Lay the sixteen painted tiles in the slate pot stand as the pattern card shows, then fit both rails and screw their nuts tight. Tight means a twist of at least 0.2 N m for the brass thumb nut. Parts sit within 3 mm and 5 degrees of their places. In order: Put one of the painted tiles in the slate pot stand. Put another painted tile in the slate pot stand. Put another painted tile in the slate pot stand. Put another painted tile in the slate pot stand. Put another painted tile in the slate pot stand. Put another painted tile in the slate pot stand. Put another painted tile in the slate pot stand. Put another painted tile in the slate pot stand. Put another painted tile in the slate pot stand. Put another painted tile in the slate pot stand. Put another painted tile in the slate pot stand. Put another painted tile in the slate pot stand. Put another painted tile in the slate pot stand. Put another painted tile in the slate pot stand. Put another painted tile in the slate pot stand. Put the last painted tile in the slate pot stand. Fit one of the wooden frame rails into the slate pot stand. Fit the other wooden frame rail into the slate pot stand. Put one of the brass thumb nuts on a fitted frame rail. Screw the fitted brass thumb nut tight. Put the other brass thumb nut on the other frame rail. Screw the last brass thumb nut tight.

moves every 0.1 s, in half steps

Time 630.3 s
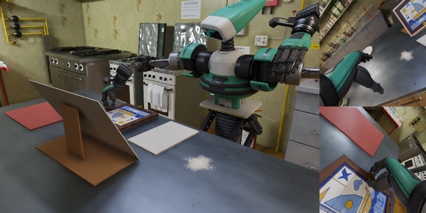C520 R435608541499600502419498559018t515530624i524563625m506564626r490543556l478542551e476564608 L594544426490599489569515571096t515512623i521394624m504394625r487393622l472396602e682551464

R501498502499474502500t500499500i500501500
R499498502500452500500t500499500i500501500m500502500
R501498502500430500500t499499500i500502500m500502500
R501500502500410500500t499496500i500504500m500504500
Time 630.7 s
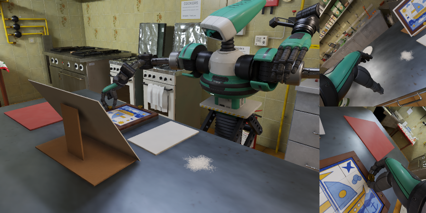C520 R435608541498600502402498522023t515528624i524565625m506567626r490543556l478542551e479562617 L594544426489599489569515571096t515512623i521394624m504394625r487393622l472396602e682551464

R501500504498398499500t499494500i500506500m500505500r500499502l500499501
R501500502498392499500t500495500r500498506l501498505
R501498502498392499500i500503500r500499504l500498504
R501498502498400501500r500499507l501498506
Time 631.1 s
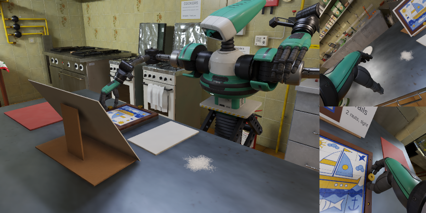C520 R435608542499600501416500446033t515522624i524570625m506571626r490541560l478540555e489556633 L594544426489599489569515571096t515512623i521394624m504394625r487393622l472396602e682551464

R499498502496410501500
R498500501496414499500r500499505l501500504
R498500501498414499500i499501500r500500502l500500502
R498500501498412499500
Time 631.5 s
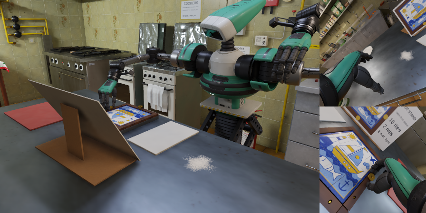C520 R435609542500600500465500406034t515522624i524571625m506571626r490540566l479539559e491555635 L594544426489599489569515571096t515512623i521394624m504394625r487393622l472396602e682551464

R498500501498406499500
R498500501498402499500
R498498499498396499500e451520430
R499498498499392498500
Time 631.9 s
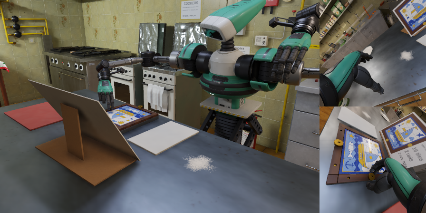C520 R435609543501600499529499404034t515522624i523571625m506571625r490540566l479539559e483559624 L594544426489599489569515571096t515512623i521394624m504394625r487393622l472396602e682551464

R499498498501392498500m501500500
R501502498501394498500
R501498498501404498500
R502498499502420499500
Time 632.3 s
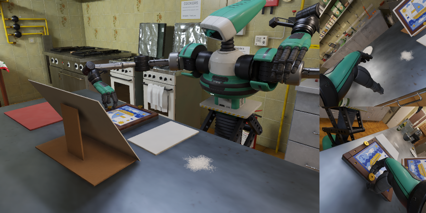C520 R435608542503600499590497457034t515522624i523571625m507571626r490540566l479539559e475562603 L594544426490599489569515571096t515512623i521394624m504394625r487393622l472396602e682551464

R502498499502454501500
hold
R501500502502498499500
R500500500
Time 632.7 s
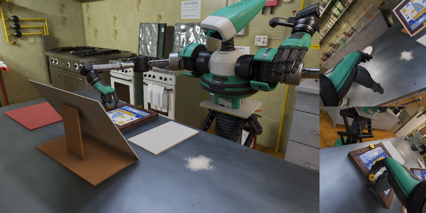C520 R435608542504600500595497469034t515522624i523571625m507571626r490540566l479539559e473563596 L594544426490599489569515571096t515512623i521394624m504394625r487393622l472396602e682551464

hold
hold
R500498500500504500500t500503500i500498500m500496500
R501498502500508500500t500509500i500492500m500494500
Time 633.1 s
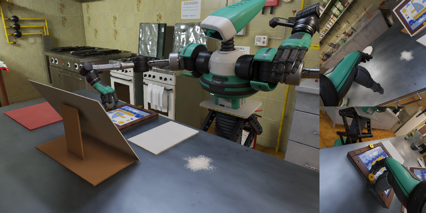C520 R435608542504600500594497467031t515523624i523570625m507569626r490540566l479539559e473563596 L594544426490599489569515571096t515512623i521394624m504394625r487393622l472396602e682551464

R501500502500516500500t500505500i500490500e503494520
R502500501500526500500t500505500i500496500m500494500
R499500502499548502500t500499500i500499500m500498500
R499500502500570500500t501513496i499495498m499494497r500500499l500500499
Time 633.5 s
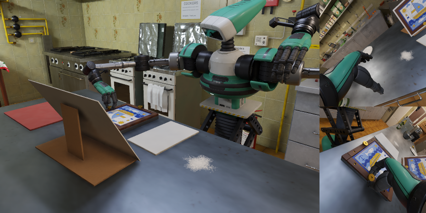C520 R435608542503600500582498443022t515528624i523565625m507566626r490540566l479539559e475562603 L594544426489599489569515571096t515512623i521394624m504394625r487393622l472396602e682551464

R501500504500590500500t503526491i499488496m499487494r500500497l501500497
R501500502500604500500t505537483i498482493m499481491
R504498501498610501500r500500497l501501497
R504498501498610501500i497482493m499481491r500500497l501501497
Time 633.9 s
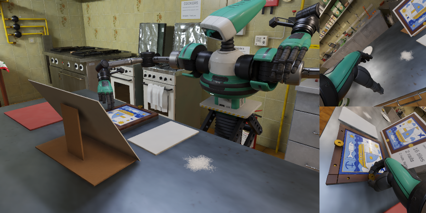C520 R435609542501600499520499402016t514532623i525563625m507565625r490540562l479539556e483559624 L594544426490599489569515571096t515512623i521394624m504394625r487393622l472396602e682551464

R504498499498602499500t505533485i496483494
R503498497498594499500t505530487i496485495m498482493r500500497l500500498
R503498497500590500500t505527488i497486495m498484493l500500498
R501498496499588502500t506524491i498488496m499487495r500501497l500500498
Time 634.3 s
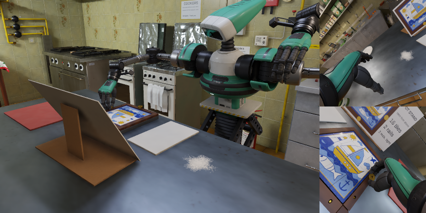C520 R436609542500600499452500412017t514532624i524563625m505564625r490540559l479540553e491555635 L594544426490599489569515571096t515512623i521394624m504394625r487393622l472396602e682551464

R501500496499588502500t504520493i499490497m500489496l500501498
R501498496500590500500t504518494i498491497
R499498496500592500500t504517494m500490496r499501499
R499498498501590502500t503514496i498493498m501491497r499501499l500501499
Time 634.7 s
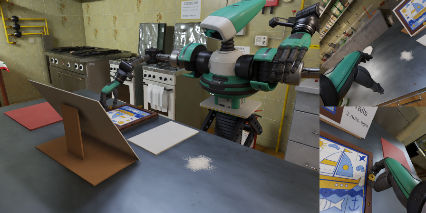C520 R435609542499600499408499461017t515531624i523563625m505564626r490541557l479541552e489555633 L594544426490599489569515571096t515512623i521394624m504394625r487393622l472396602e682551464

R499498498501580502500t503517494i499491497m501490496
R499498498501550502500t503522492i499489496m500489495r500501499
hold
Ri498490497r500501499
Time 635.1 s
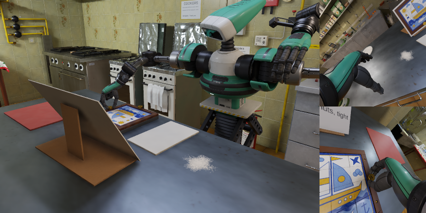C520 R435609542498600500400498490017t514531624i524562625m506564625r490542556l478542551e485559627 L594544426490599489569515571096t515512623i521394624m504394625r487393622l472396602e682551464

Rt504520494i498492498m500490496
Rt503513497i499495499m500494498
R499498502500498500500t501504499i500498499m500498499
R499498502500494500500t500500499i500500499m500501500
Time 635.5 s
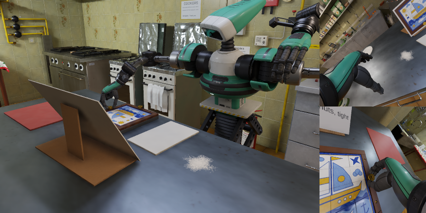C520 R435608542498600500401498489019t515529624i524563625m506564626r490543556l478542551e485559627 L594544426490599489569515571096t515512623i521394624m504394625r487393622l472396602e682551464

R499498502500486500500t500499500i500501500m500501500
R499498502500474500500t500499500i500502500m500502500
R501498502501452498500t500499500i500502500m500502500
R501500502501432498500t500495500i500506500m500506500r500499502l500499501
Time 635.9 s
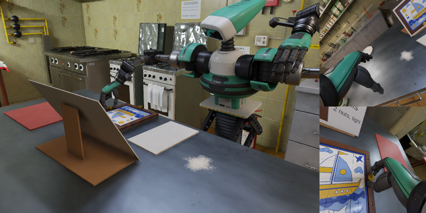C520 R435608542499600501407499463024t515527624i524565625m506567626r490543556l478542551e487557631 L594544426489599489569515571096t515512623i521394624m504394625r487393622l472396602e682551464

R501500502498420499500i500506500r500498504
R499500502498416499500r500499503l500499504
R498500501498414499500t500498500r500499506
R498500501498416501500l501499506
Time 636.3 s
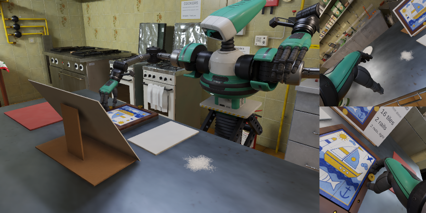C520 R435609542500600500447500415033t515523624i524571625m506571626r490541561l478540555e491554635 L594544426489599489569515571096t515512623i521394624m504394625r487393622l472396602e682551464

R497500503498416501500r500500504
R498500501498412499500r500500502l501499504
R498500499499406498500r500500502l500500502
R500500500501398498500
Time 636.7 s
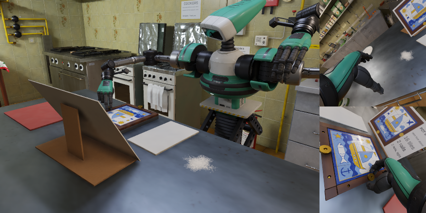C520 R435609542501600499511499401034t515523624i524571625m506571626r490541565l479539559e486558629 L594544426489599489569515571096t515512623i521394624m504394625r487393622l472396602e682551464

R500500500500392500500r500500502
R501500498500390500500e449528400
R501500498501390498500
R499498498502398499500
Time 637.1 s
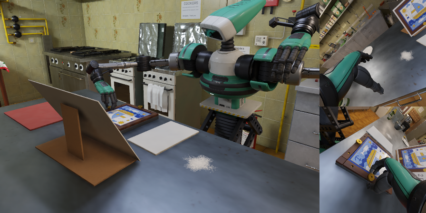C520 R435608542502600498574497432034t515523624i524571625m506571626r490541566l478539559e477564610 L594544426490599489569515571096t515512623i521394624m504394625r487393622l472396602e682551464

R500500500502412499500
R502498501502444501500
hold
R501500502504496499500
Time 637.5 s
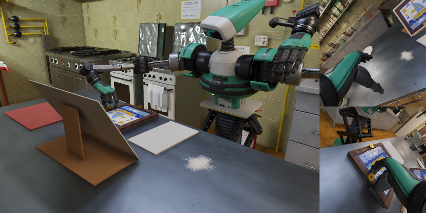C520 R435608542503600499595497469034t515523624i524571625m506571626r490541566l478539559e474565596 L594544426490599489569515571096t515512623i521394624m504394625r487393622l472396602e682551464

hold
hold
hold
hold
R500500500t500504500i499497500m500495499
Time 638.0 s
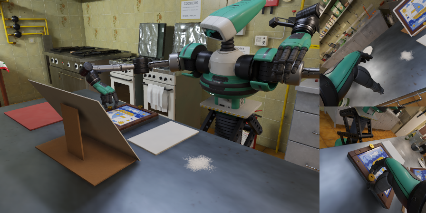C520 R435608542504600501595497469034t515523624i524571625m506571626r490541566l478539559e473565595 L594544426490599489569515571096t515512623i521394624m504394625r487393622l472396602e682551464

R498502499499502502500t500510500i499491500m500489499
R498502499500506500500t500511500i500490500m500489499
R500500500500510500500t500504499i500499500m500498499r500500499
R501500502500526500500t502514495i499496498m499494497r500500498l501500498
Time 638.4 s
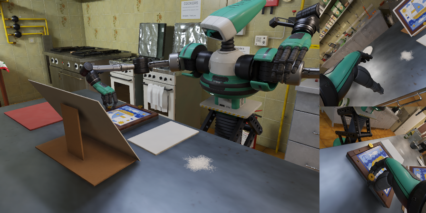C520 R435608542503600500594497465020t515529625i524564625m506564626r490541566l478539559e474565596 L594544426489599489569515571096t515512623i521394624m504394625r487393622l472396602e682551464

R501502504500548500500t503528487i498489495m499488493r500500497e511496555
R501500504500574500500t505535483i498484494m499483492r500500497l501500497
R503498503500592500500t505533484r500500497
R504498501498588499500t505533485i497482494m500482492r500500497l500500498
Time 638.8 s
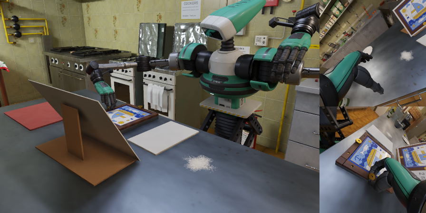C520 R435609542502600500566498425016t514533623i524564624m506564624r490540563l479539556e477564612 L594544426490599489569515571096t515512623i521394624m504394625r487393622l472396602e683551464

R502498499498572499500m500481492r500500497l500500498
R499498498498542499500t508534484i497484495m499480491r500500497l500500498
Rt510534483l500501498
Rt511534483i497486494m497479489r500501497l500501498
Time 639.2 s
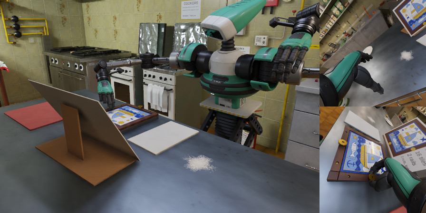C520 R436609542503600498537498407017t510532623i524562625m508566625r490540559l479540554e482561622 L595544426489599489569515571096t515512623i521394624m504394625r487393622l472396602e683551464

hold
Rt509526490i498489496m498484493l500500499
R497498497501500502500t503509497i499496499m499494498r500499501
R496496499501496502500t500499500i500501500m501500500l500500501
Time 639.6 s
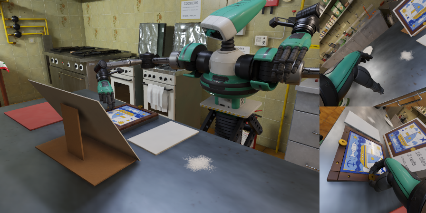C520 R436609542502600499538498408017t510532623i524562624m508566625r490541558l478540552e482562621 L595544426489599489569515571096t515512623i521394624m504394625r487393622l472396602e683551464

R498496499499488502500t500499500i500501500m500502500
R498496499500476500500t500499500i500502500m500503500
R498498499500452500500t500498500i500501500m500503500
R499500498500434500500t501494500i500505500m500505500r500500501l500499501e470510431
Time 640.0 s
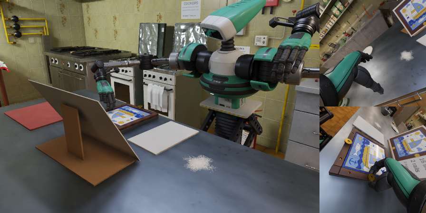C520 R435608542502600499551498414022t510529623i524565625m508568625r490540559l478540553e479563616 L594544426489599489569515571096t515512623i521394624m504394625r487393622l472396602e683551464

R499500498500436500500t503493501i499507500m499504500r500500503l500500502
R499498498500446500500t503494501m499502500r500500504l500500502
R500500500502440501500t503497501i499502501m499500500r500499503l500500502
R502498501502432501500r500500502
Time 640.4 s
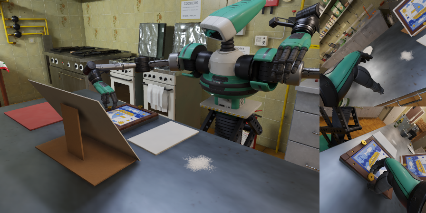C520 R435608542503600499587497450035t513522624i524572625m507572625r490540563l478540556e475565602 L594544426490599489569515571096t515512623i521394624m504394625r487393622l472396602e682551464

R502498501502454501500t502500500i500499500r500500502l500500502
R500500500502482501500
Rr500500502
R500498500500500500500m499500500l501499502
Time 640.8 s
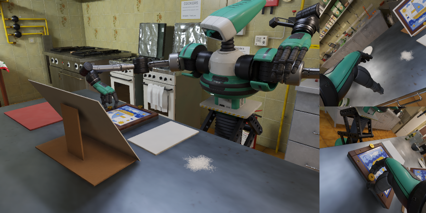C520 R435608542503600500595497470034t515522624i523571625m507572625r490540565l478540557e473565596 L594544426490599489569515571096t515512623i521394624m504394625r487393622l472396602e682551464

Rl501499502
Rr500501501
Rt500502500i500498500m500497500
R500502500t500508500i500492500m500491500
R502504501500502500500t500511500i500489500m500488500
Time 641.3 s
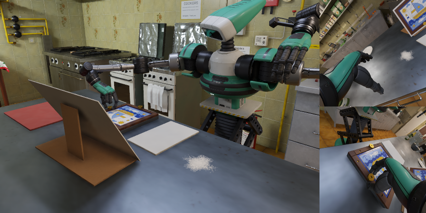C520 R435608542503600500595497469029t515525624i524568625m506568626r490540566l479539559e473565595 L594544426490599489569515571096t515512623i521394624m504394625r487393622l472396602e682551464

R502502501500506500500t500504499i500498500m500498499
R500500500500510500500t501515496i499494498m500494497r500500498l500500498
R499500502500526500500t503529488i498488495m500488493r500500497
R501500502500546500500t504532486i498485494m499485493l501500497
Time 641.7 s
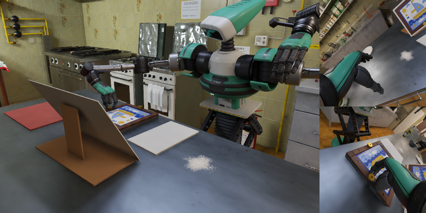C520 R435609542503600500591497460018t515531624i524564625m506564625r490540564l479539558e474565599 L594544426490599489569515571096t515512623i521394624m504394625r487393622l472396602e682551464

R503500503500570500500t503524491i498488496m499488495r500500497
R504498501500586500500t505527489i498487496m499487494r500500497l501501498
R502498501498582499500t505530486i498485494m500485493l500500498e533478588
R501498498498568499500t507534483i497484493m500483492r499500497l500500498
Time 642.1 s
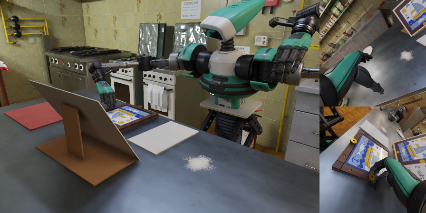C520 R435609542502600499556498417016t513532623i524563625m506564624r491540561l479540555e479563616 L594544426489599489569515571096t515512623i521394624m504394625r487393622l472396602e682551464

R501498498498542499500i497484494l500500498
Rt507531486i497486495m499485493r500500497l500501498
Rt509532485m499484493r500501497l500501498
Rt510534484i497485494m499483492l500501498
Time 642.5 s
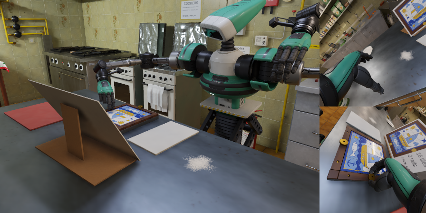C520 R435609542502600499540498408016t512532623i524562624m505564624r490540558l479540553e481561621 L594544426490599489569515571096t515512623i521394624m504394625r487393622l472396602e682551464

R501498498500504500500
R501498498500522500500i497484494r500501499l500501499
R501498498500540500500
R502498499500538500500
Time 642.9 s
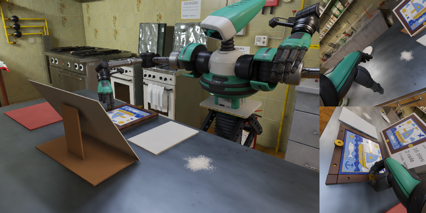C520 R435609542502600499526498403016t513532623i524563624m505563624r490542556l478541551e483560625 L594544426490599489569515571096t515512623i521394624m504394625r487393622l472396602e682551464

R502498499500532500500r499502499
R501498498500542500500
R501498498499552502500
R501498498499538502500
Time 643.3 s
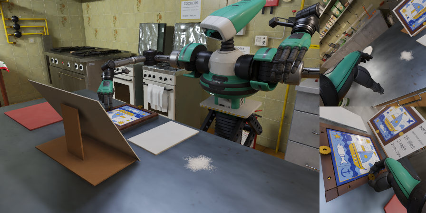C520 R435609542501600499495499400016t512532623i524562624m504563624r490543556l478542551e487557631 L594544426490599489569515571096t515512623i521394624m504394625r487393622l472396602e682551464

Rt511534483m501484493
hold
hold
R501496498500498500500t510526490i497488496m500488495
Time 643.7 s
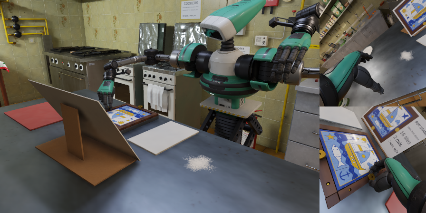C520 R435609542501600498489498401016t511532623i525562624m506563624r489543556l478542551e488556632 L594544426490599489569515571096t515512623i521394624m504394625r487393622l472396602e682551464

R501496498500494500500t503509498i499496499m500496499
R501496498500486500500t499499500i499500500m499500500
R501496498500474500500t499499500i500501500m500501500
R500498500500452500500t500499499i500502499m500502499
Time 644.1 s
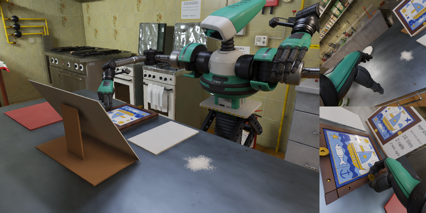C520 R435609542501600498500498400020t510529624i525563625m505564625r489543556l478542551e487557630 L594544426490599489569515571096t515512623i521394624m504394625r487393622l472396602e682551464

R498498499500430500500t500499499i500503499m500502499
R498500499500418500500t501494500i500506500m500506500r500499501l500499501
R498500499500414500500t503493501i500507501m500506501l500500503
R500500500501412498500t504494501i499504501m501504501r500498506l500499503e463518412
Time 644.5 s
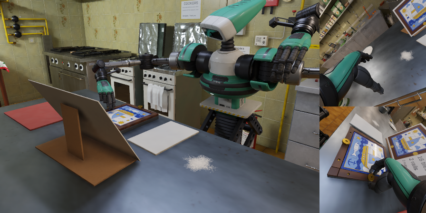C520 R435608542502600498553497415030t512524623i525569624m505570625r490542557l478541552e479563617 L594544426490599489569515571096t515512623i521394624m504394625r487393622l472396602e682551464

R500500500502412499500t503498501i499502501r500499504l501498506
R500498500502414501500r500498507
R500500500502424501500r500499505l500500503
R500500500502452501500l501500502
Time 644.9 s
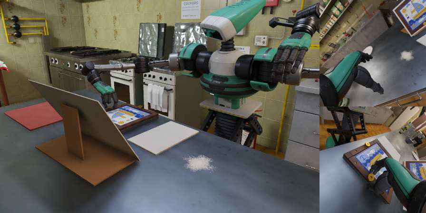C520 R435608542503600499592497462034t514522624i524571625m506571625r490540564l478539558e474565598 L594544426490599489569515571096t515512623i521394624m504394625r487393622l472396602e682551464

Rr500500502
R501500502l501500501
Rl500500501
hold
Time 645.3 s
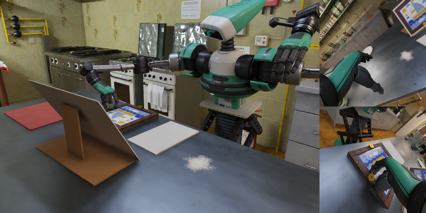C520 R435608542503600500595497469034t514522624i524571625m506571625r490540566l478539559e474565596 L594544426490599489569515571096t515512623i521394624m504394625r487393622l472396602e682551464

Rt501500500
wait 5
R499502502t500506500i500494500m500495500
R499504502500502500500t500512500i500489500m500489500
R501502502500504500500t500505499i500498499m500498499
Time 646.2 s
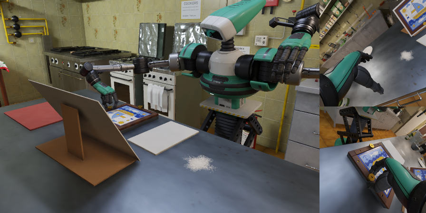C520 R435609542503600500595497468024t515527625i524566626m506566625r490540566l478539560e474565596 L594544426490599489569515571096t515512623i521394624m504394625r487393622l472396602e682551464

R502500501500510500500t501517495i499492498m500492497r500500498l501500498
R501500502500528500500t503530488i498486495m499487494r500500497
R501500502500548500500i498485495l501500497
R501498502500572500500t504529488i498486495m499487495r500500497
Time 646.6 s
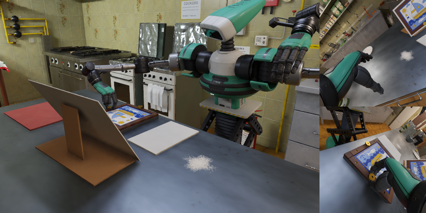C520 R435609542503600500587498450017t513532623i524563625m506564624r490540564l479539557e475565602 L594544426490599489569515571096t515512623i521394624m504394625r487393622l472396602e682551464

R501498502500592500500t507532485i497485494m500484493r500500497l501500498e530482598
R502498501498588499500t510535483i497484494m500481491l501500498
R501498498498572499500t514534484r500500497l500500498
R501498498498542499500l500500498
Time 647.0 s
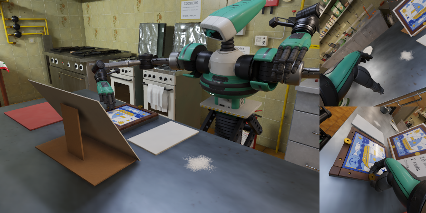C520 R436609542503600499543498410015t507533623i525561624m508565625r490540561l479539555e481562620 L594544426489599489569515571096t515512623i521394624m504394625r487393622l472396602e682551464

R498498499498516501500t517534483r500501497l500500498
R498498499
Rt519533484i496487495r500501498l500501498
Rt515525490i497490496m497485493l500501499
